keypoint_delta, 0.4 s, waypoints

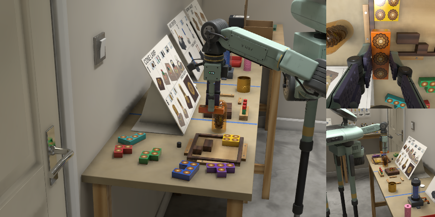R 164 545 1492, 0 100 0, -21 0 -98, 26. Base. Camera 680, 0 35 94, 100 0 0

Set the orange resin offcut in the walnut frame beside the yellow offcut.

R499565499497501492502501511
